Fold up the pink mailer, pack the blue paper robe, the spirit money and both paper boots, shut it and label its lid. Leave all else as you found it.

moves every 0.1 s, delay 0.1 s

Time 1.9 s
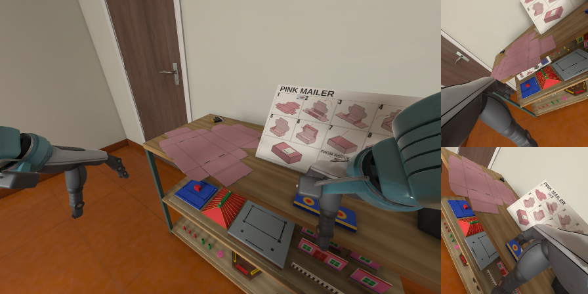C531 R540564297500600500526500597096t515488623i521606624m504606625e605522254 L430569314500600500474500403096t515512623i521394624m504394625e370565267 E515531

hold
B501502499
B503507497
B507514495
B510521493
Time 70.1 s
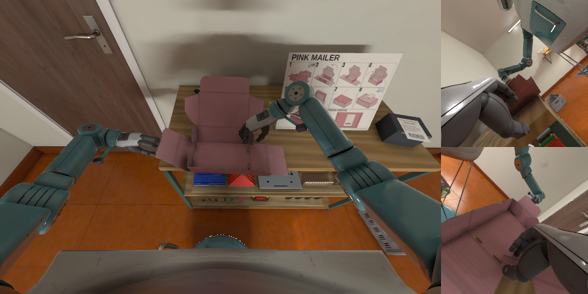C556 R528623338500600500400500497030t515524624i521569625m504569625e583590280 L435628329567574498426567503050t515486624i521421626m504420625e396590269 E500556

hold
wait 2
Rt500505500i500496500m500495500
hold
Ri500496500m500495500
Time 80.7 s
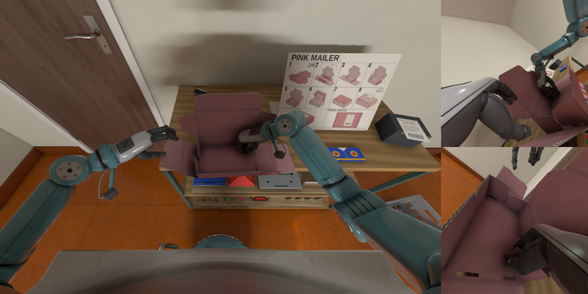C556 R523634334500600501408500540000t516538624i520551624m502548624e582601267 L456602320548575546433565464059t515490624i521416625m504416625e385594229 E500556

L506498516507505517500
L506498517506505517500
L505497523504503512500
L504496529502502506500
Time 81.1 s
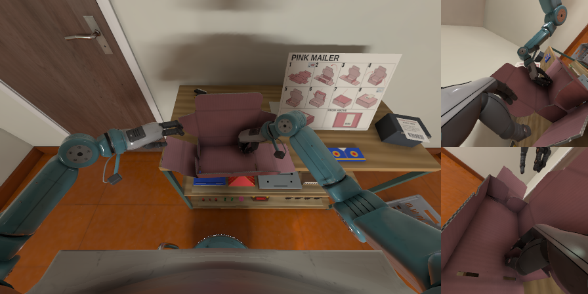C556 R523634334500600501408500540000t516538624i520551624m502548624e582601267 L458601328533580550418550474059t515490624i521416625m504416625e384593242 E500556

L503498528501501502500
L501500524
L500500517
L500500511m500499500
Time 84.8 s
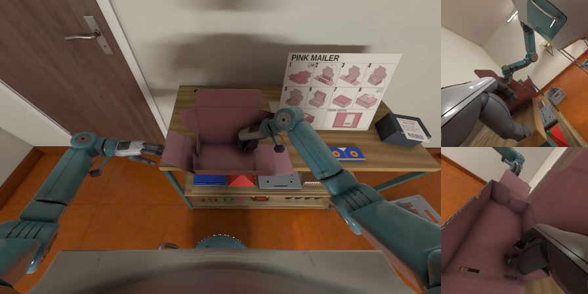C556 R523634334500600492408503539000t516538624i520551624m502547623e580599271 L440627320562578503422562496059t515490624i521416625m504417625e393597252 E500556

hold
hold
hold
R499509499495500500500 L508494507499501495500
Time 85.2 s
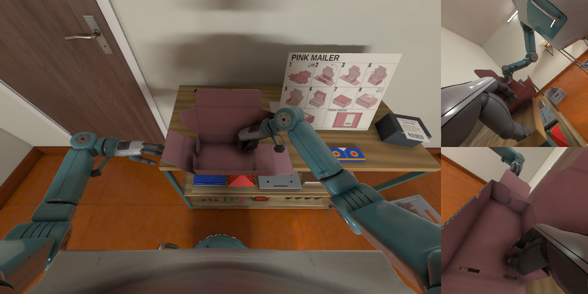C556 R523634334500600492408503539000t516538624i520551624m502547623e580599271 L440627320562579503422562496059t515490624i521416625m504417625e399601252 E500556

R499509499493500500500 L516488512497500489500
R500509499493500500500 L518488510495497488500
R500509499493500499500 L516491504494493490500
L514493498493490492500
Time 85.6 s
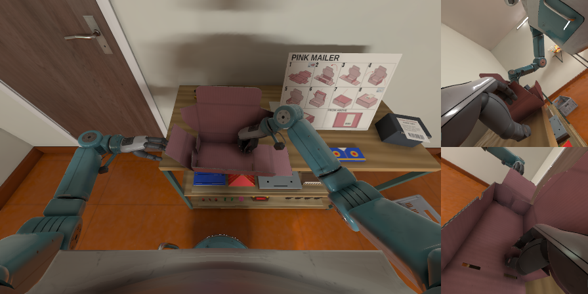C556 R523634334500599487408505539000t516538624i520551624m502547623e579598272 L446622323572570501431572490059t515490624i521416625m504417625e402602255 E500556

L513495494492487492500m501499501
R500509498496500500500 L512496492491486493500
L513496491491486493500
L513497492491486493500e516511468
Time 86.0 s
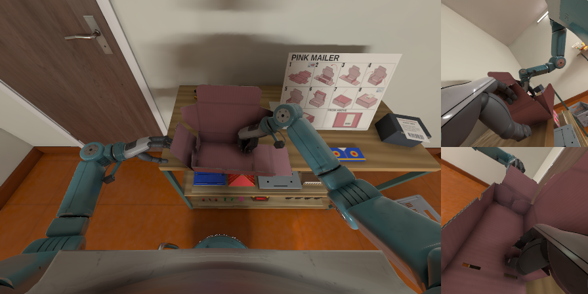C556 R523634334500599486408505539000t516538624i520551624m502547623e579598273 L452620320578562507442576469059t515490624i521417625m505416626e406607245 E500556

L513497492491486492500
L513497492491486493500
L514497491491487493500
L514497491491487493500i500499501
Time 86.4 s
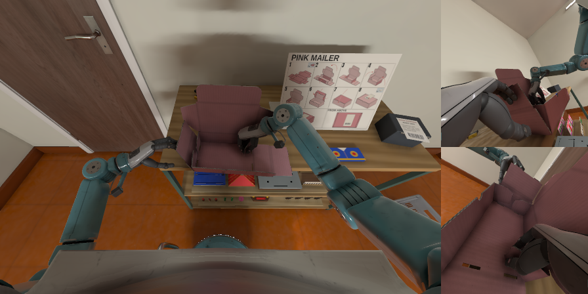C556 R523634334500599485408506539000t516538624i520551624m502547623e579598273 L457618317582556516459575449059t515490624i521417625m505416626e412611231 E500556

L515497491491486493500i500498501
L515497491491486493500e513499467
L514497492492487493500e506496471
L508498496495492496500e502497482
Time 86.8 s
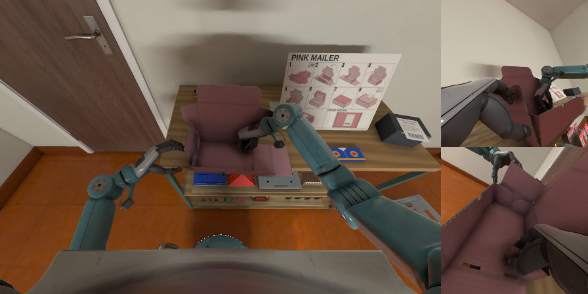C556 R523634334500599485408505539000t516538624i520551624m502547623e579598273 L463616313583550526478571433059t515490624i521416626m505416626e419612218 E500556

L503500499e501499494
Li501500499e500500499
hold
hold
L504500501495495496500e499498492
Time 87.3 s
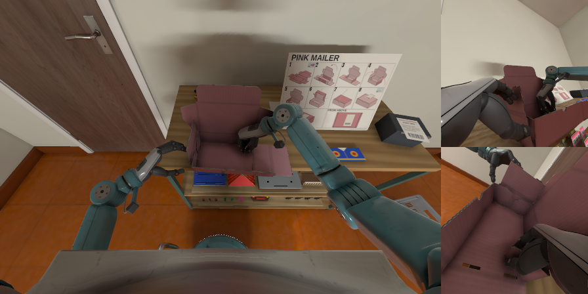C556 R523634334500599485408506539000t516538624i520551624m502547623e579598273 L465616312583549528483569430060t515490624i521416625m505416626e419611213 E500556

L507500501491489493500e498496485
L508500500490487493500e503496482
L508500500491488493500e510497484
L509501500496491492500e514498487
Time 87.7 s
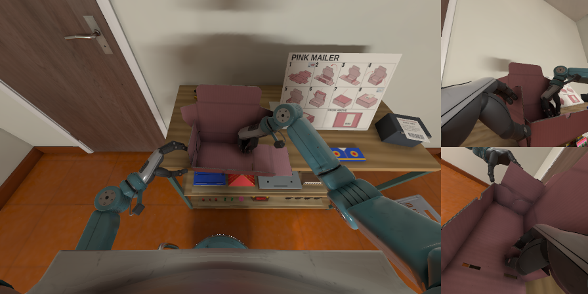C556 R523633334500599485408506539000t516538624i520551624m502547623e579598273 L467615312582545535500561421059t515490624i522416625m505416626e421609206 E500556

L510504499503494493500e517500492
L511507499509498494500e524503497
L511508499513501494500i500501501e528505503
L507504500510501496500e519504504
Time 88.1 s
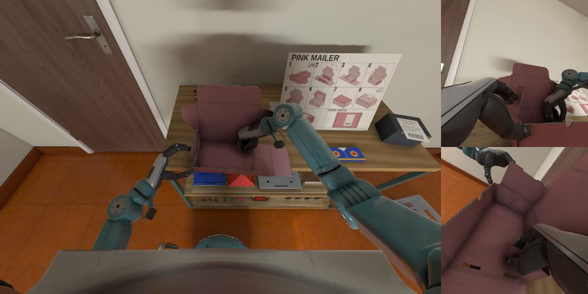C556 R523634334500599485408506539000t516538624i520551624m502547623e579598273 L471616312583536542511563423060t515490624i521415625m505416626e427609204 E500556

Li500503500e507501502
hold
hold
hold
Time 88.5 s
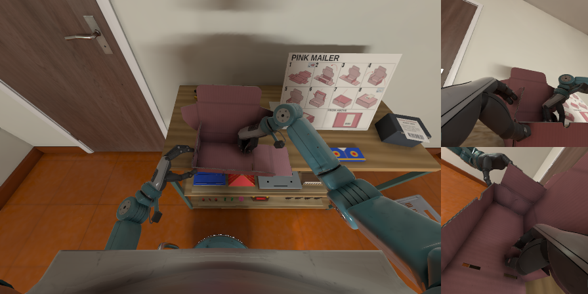C556 R523634334500599485408506539000t516538624i520551624m502547623e579598273 L473617312585529544513569429060t515490624i521415625m505416626e432610206 E500556

L502500507497502502500i500503500e486502507
L504500512495503503500e473502514
L505499514495504504500
L505500512496506505500
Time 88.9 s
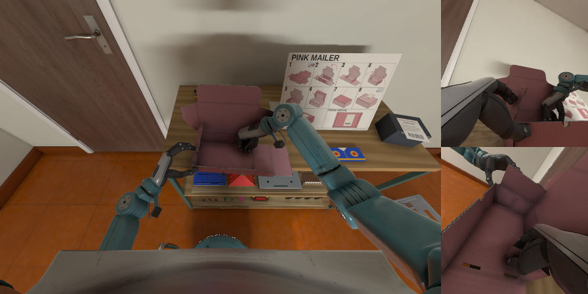C556 R523634334500599485408506539000t516538624i520551624m502547623e579598273 L474617315585533541509567426059t515490624i521417625m505416626e427611208 E500556

L506502508498510506500
L507504505500512507500
L507506504500513507500m499501500
L507507503499513507500i500499500
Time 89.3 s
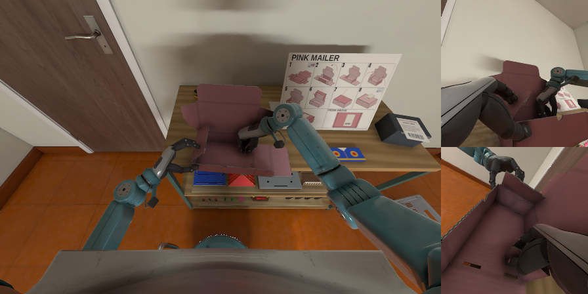C556 R523634334500599485408506539000t516538624i520551624m502547623e579598273 L476617317587541528493565425060t516491624i521418625m505415625e416611217 E500556

L505508503498511507500t499498500i500498500
L505509502498510507500m500501500
L505510502498509506500t498498500
L504509502498507506500m500502500
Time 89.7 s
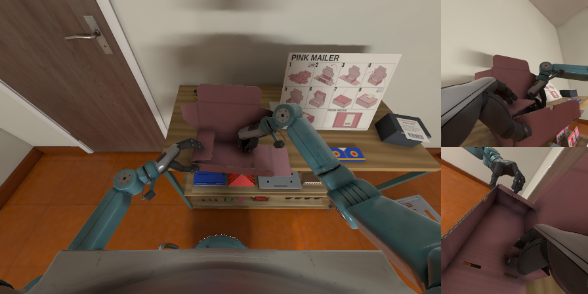C556 R523634334500599485408506539000t516538624i520551624m502547623e579598273 L478620317586550514476563426060t516491624i521417625m504414625e409609226 E500556

L503507501498504504500
L501505501499502502500m500504500
hold
Lm500505500
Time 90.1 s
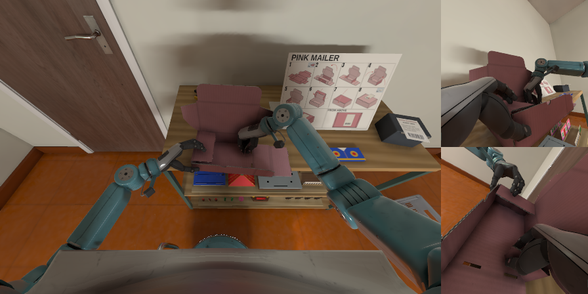C556 R523634334500599485408506539000t516538624i520551624m502547623e579598273 L478622317584554509469561427060t516490625i521416625m505414625e407609230 E500556

hold
L501503501500501500500t498499499m499506499
L500504502502503499500
L500504502504504499500m499506499
L499505502504504499500m499506500
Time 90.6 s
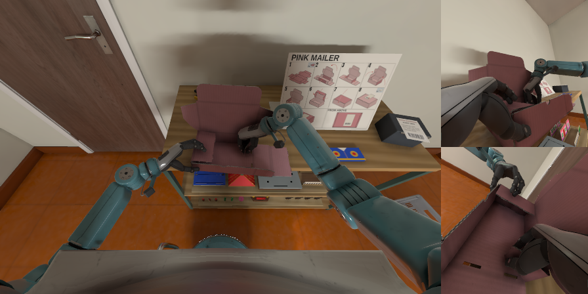C556 R523634334500599485408506539000t516538624i520551624m502547623e579598273 L478622317585552508468563429059t516490624i521416625m504415625e408609231 E500556

L499504502503503500500t497499500
L499503502501501500500t497499501m500506500
L500503501
hold
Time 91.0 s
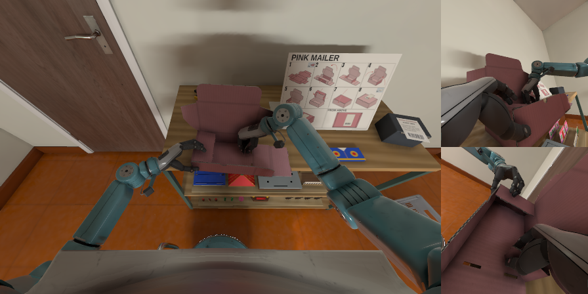C556 R523634334500599485408506539000t516538624i520551624m502547623e579598273 L478623318585552508466566433059t515490624i521416625m504416625e409610232 E500556

hold
L500503501498500502500
L501504502496500503500
L501505503495500503500
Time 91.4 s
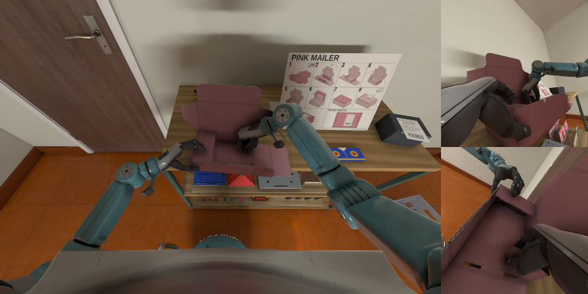C556 R523634334500599485408506539000t516538624i520551624m502547623e579598273 L478623318585552507466565432059t515490625i521416625m504416625e409609232 E500556

L501505503494499504500
L501502502489499506500t498500499
L501498502484500507500
L500495502482500507500m499503500
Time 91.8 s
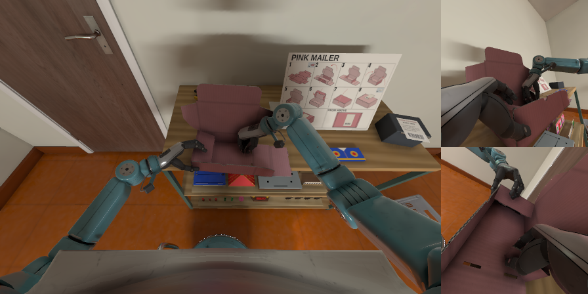C556 R523634334500599485408506539000t516538624i520551624m502547623e579598273 L478624318582558502463555425058t514490625i521416625m504418625e404607234 E500556

L500495501481499507500m499502500
L500495501481499508500
L499495501481500508500t501500500
L499494501482501507500m500502499
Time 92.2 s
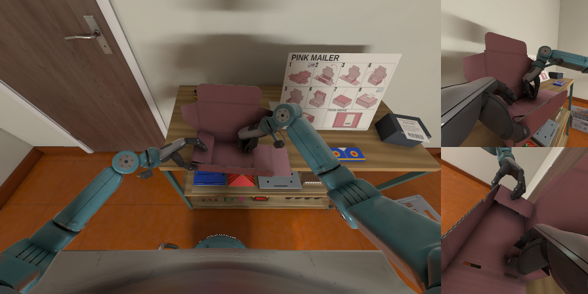C556 R523634334500599485408506539000t516538624i520551624m502547623e579598273 L478621318574565484458527413059t513490624i521416625m504417625e394600245 E500556

L499495502483502507500t502500500
L499496503485504508500
L499497504487507508500m499502500
L498497505490511507500
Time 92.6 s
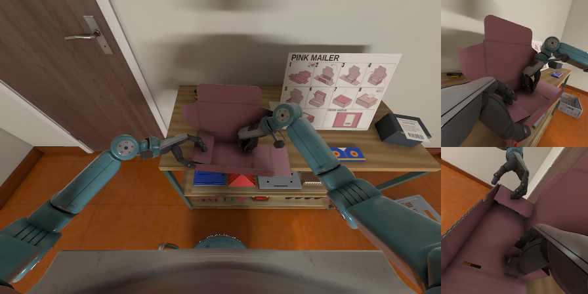C556 R523634334500599485408506539000t516538624i520551624m502547623e579598273 L478619318566567466453501412059t515490624i521416625m505417625e394596256 E500556

L498497506492514506500
L498498506494516506500
L498499506496517506500
L498500506500517505500
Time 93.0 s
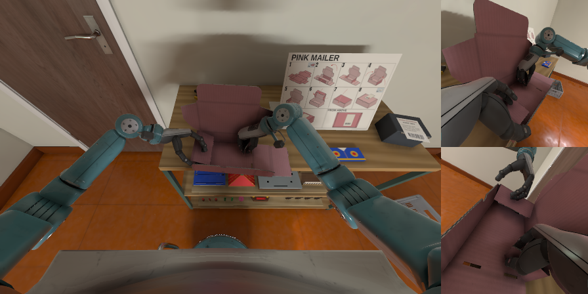C556 R523634334500599485408506539000t516538624i520551624m502547623e579598273 L476617319552568449438489422059t515490624i521416625m504417625e397593266 E500556

L499500505503516504500
L499501504507515504500m499501500
L499501504510515503500
L499502504512514502500
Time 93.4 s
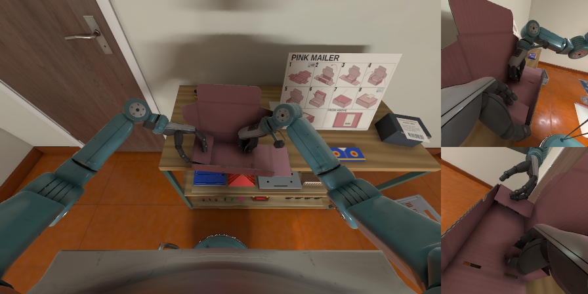C556 R523634334500599485408506539000t516538624i520551624m502547623e579598273 L475617320534573441422487439058t515490624i521416625m504418625e402590275 E500556

L499502504512514502500m499500500
L499502503512514502500m499499500
L499502503513514502500
L500503503513514501500
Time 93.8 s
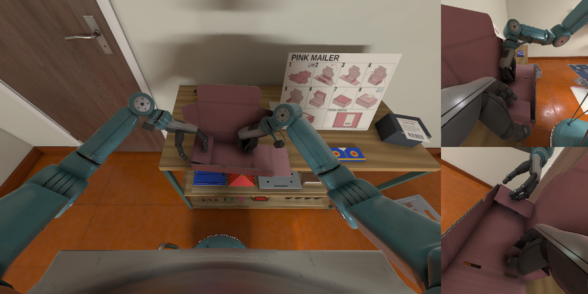C556 R523634334500599485408506539000t516538624i520551624m502547623e579598273 L474618322521584449411495455058t515490624i521416625m504418625e404588278 E500556

L501503504513513500500m499498501
L503503504513513499500
L504504504514512498500
L505504504514512497500
